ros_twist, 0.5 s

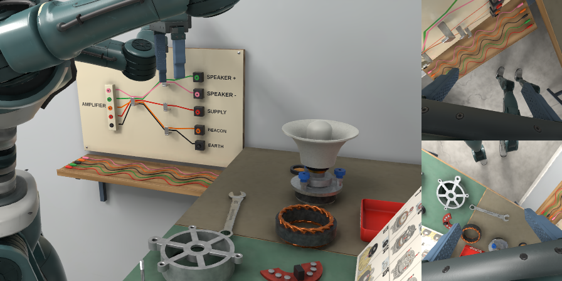R 343 -83 343, 0 0 -100, 0 100 0, 110. L 443 372 251, 0 0 -100, 0 -100 0, 110. Base. Camera 74 -948 481, 36 88 -31, 92 -39 -2

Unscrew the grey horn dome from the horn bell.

right_twist: {linear: {x: 0.000, y: 0.000, z: 0.000}, angular: {x: 0.00, y: 0.00, z: 0.00}}
right_gripper: {position: 0.110}
left_twist: {linear: {x: 0.000, y: 0.000, z: 0.000}, angular: {x: 0.00, y: 0.00, z: 0.00}}
left_gripper: {position: 0.110}
cmd_vel: {linear: {x: 0.064, y: -0.043}, angular: {z: 0.612}}
